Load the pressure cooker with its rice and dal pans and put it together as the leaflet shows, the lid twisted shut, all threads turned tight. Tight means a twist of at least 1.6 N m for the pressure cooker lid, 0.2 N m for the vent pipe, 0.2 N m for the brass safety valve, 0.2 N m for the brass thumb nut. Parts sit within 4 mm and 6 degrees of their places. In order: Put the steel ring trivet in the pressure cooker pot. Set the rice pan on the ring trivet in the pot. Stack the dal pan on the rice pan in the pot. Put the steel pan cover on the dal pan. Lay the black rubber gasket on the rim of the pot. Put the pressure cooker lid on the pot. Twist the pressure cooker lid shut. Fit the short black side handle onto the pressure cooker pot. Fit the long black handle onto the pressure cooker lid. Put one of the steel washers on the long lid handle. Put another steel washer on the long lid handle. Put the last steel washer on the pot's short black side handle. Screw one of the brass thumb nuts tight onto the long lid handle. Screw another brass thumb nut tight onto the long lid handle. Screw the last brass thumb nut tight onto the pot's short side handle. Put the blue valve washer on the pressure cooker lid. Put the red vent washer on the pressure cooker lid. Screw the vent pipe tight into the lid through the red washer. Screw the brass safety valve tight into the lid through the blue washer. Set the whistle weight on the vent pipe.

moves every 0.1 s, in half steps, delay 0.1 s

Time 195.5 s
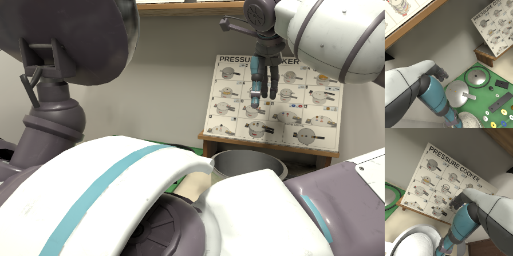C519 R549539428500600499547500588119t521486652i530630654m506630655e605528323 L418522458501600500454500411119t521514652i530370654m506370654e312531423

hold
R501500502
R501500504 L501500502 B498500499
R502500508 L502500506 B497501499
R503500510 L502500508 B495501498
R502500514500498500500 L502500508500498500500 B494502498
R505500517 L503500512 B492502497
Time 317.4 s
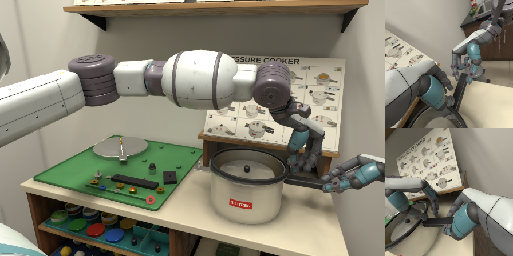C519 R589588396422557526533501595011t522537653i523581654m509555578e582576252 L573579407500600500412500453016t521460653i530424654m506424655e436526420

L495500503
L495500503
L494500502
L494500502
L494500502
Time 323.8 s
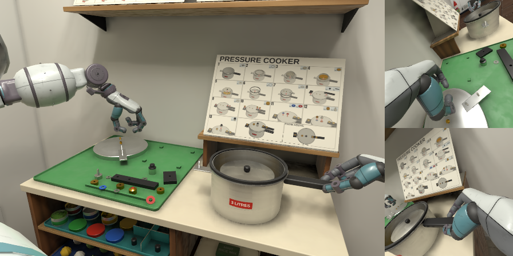C519 R589588396422557526533501594011t522537653i523580654m509555578e582576252 L434591498500600500401500486010t524463633i526420635m508446593e323548425

L442544538
L447538535
L452534529
L470522518
hold
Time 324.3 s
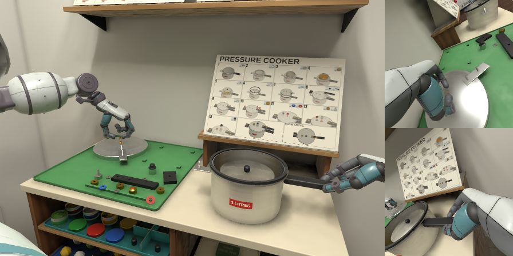C519 R589588396422557526533501594011t522537653i523580654m509555578e582576252 L421601506501600500401500486010t524463633i526420635m508446593e319552423

hold
hold
hold
L502502501500510500500
L505502503500522500500
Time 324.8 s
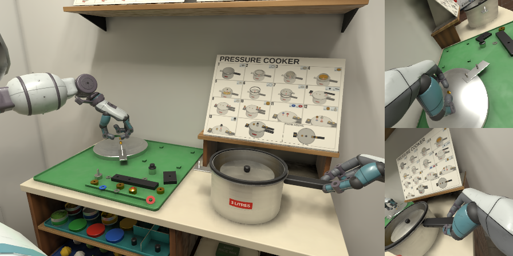C519 R589588396422557526533501594011t522537653i523581654m509555578e582576252 L421601506500600500401500489010t524463633i526420635m508446593e320552424

L507504504500530500500
L505504505498534501500
L507504504498536501500e545500521
L507506504501536502500
L507504502501536502500
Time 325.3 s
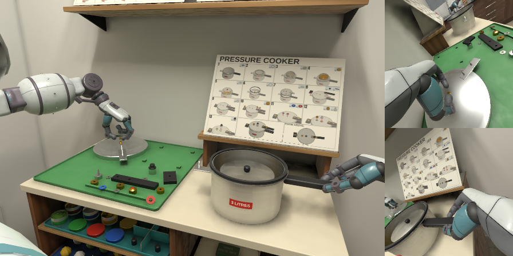C519 R589588396422557526533501595011t522537653i523580654m509555578e582576252 L423602507500600500402500519010t524463633i526420635m508446593e330553429

L507504502498538501500
L505504505498536501500
L507508504499532502500
L505514503501524502500
L502520501501514502500
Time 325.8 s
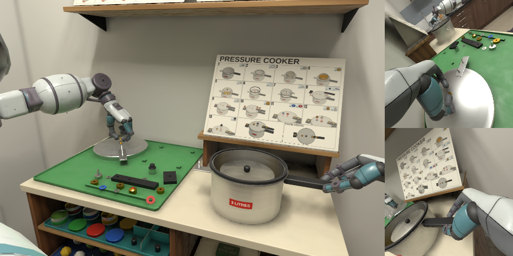C519 R589588396422557526533501595011t522537653i523580654m509555578e582576252 L424604507501600500412501547010t524463633i526420635m508446593e341555433

L500514500501506502500e509498504
hold
hold
hold
L500502500
L500506500
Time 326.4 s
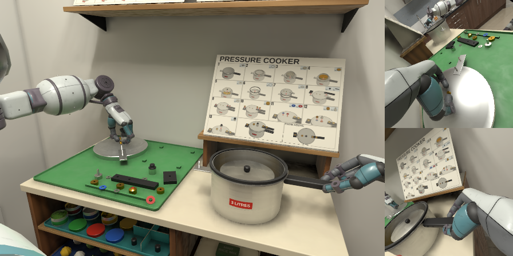C519 R589588396422557526533501595011t522537653i523580654m509555578e582576252 L424605507500600500413500549010t524463633i526420635m508446593e343555433

L500510500
L498512501
L500510500
L500500500
hold
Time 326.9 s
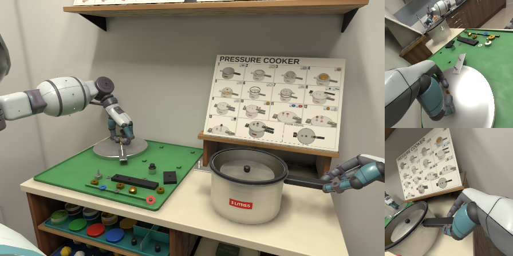C519 R589588396422557526533501594011t522537653i523581654m509555578e582576252 L424607507500600500413500549010t524463633i526421634m508446593e343556433

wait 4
Lt500498500i500502501
Rt503529490 Lt500495500i500505501
Li500505500
L498502501i501506500
Lt500498500i501505500
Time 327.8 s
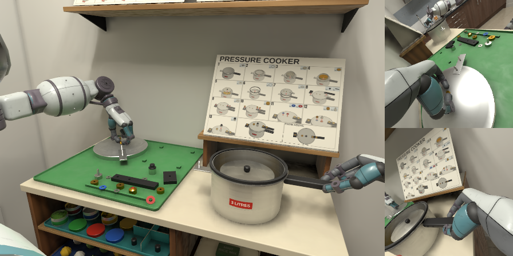C519 R589588396422557526533501595011t522537653i523581654m509555578e582576252 L424606507500600500413500549003t524459633i526425636m508446593e343555433

Lt500498500i501505500
Lt500497500i500505500
Lt500501500i500505500
Lt500500499i500501499
Lt501492496i501506496m500500498
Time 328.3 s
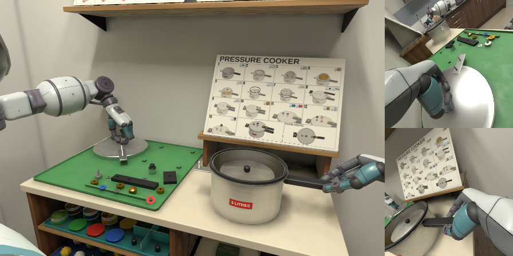C519 R589588396422557526533501595011t522537653i523581654m509555578e582576252 L424606507500600500413500549000t524458634i527431636m508446593e342555433

Lt502485492i503512492m500501496
Lt502482491i503516490
L500494500t502484492m500500496
L500470500t502483492i502517490m500500496
L503442497500498500500m500500496
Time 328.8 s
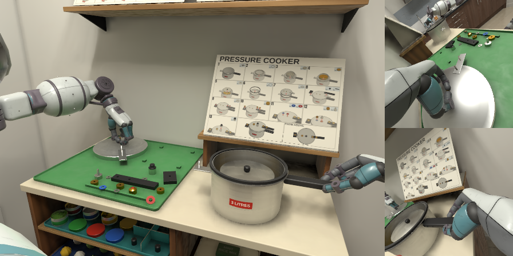C519 R589588396422557526533501595011t522537653i523580654m509555578e582576252 L424606507500600500413500549000t525455632i529431635m508446588e342556433

L514422484500492500500m500500496
L529418463500486500500m500500496e473468491
L546428438500476500500e455472485
L559442418500466500500m500500497e445480482
L564454408500462500500e447484481
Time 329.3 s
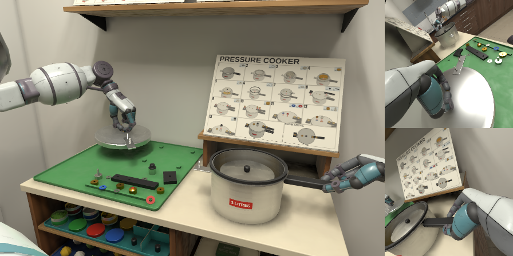C519 R589588396422557526533501595011t522537653i523580654m509555578e582576252 L433588496499600500406499533000t524455633i527431636m509446581e334549430

L564454408499462498500i504518488m500499498e454482481
L564454408499462498500e465480485
L565452410499462498500m500498499e476476488
L567452410499462498500e485476492
L567454410499462496500e497474497
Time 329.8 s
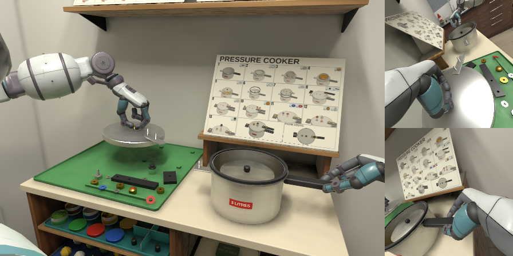C519 R589588396422557526533501595011t522537653i523580654m509555578e582576252 L448577475498600500400498503000t524455633i527431636m509444579e327544427

L569458411499462498500e504476501
L572460414501462498500e522470506
L577470417500460500500e537470513
L581474422499460498500e554464517
L584484426500460500500e567462519
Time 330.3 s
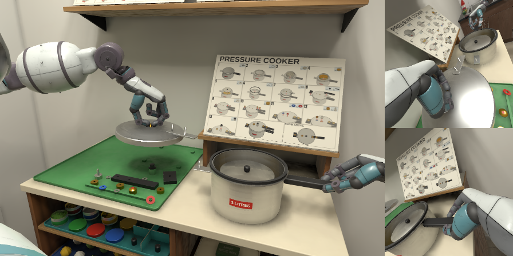C519 R589588396422557526533501595011t522537653i523580654m509555578e582576252 L469568452499600499406499465000t524455633i527431636m509444579e334535429

L585488430502460499500e580462520
L588490433502458499500e590460519
L586490435501458498500e600462517
L589492437502460499500e609462514
L590494441500462500500e620458507
